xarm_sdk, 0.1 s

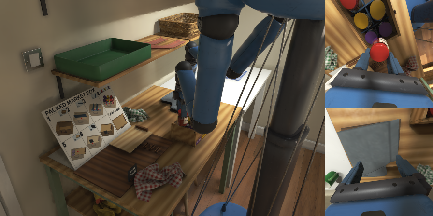R 584 -281 177, 0 0 -100, -33 94 0, 94. L 366 29 183, 0 0 -100, -89 45 0, 49. Base. Camera -367 870 815, 63 -61 -48, -69 -72 0
right.set_servo_cartesian([584.2, -280.9, 177.2, -180.0, 0.1, -160.9])
right.set_gripper_position(850)
left.set_servo_cartesian([366.2, 29.4, 182.6, 179.9, 0.3, -116.5])
left.set_gripper_position(442)
base.move(0.0, 0.0, 0.0)

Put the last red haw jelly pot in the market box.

right.set_servo_cartesian([584.1, -280.8, 177.3, -180.0, 0.1, -160.9])
left.set_servo_cartesian([364.4, -13.1, 183.3, 179.9, 0.3, -118.5])
left.set_gripper_position(353)
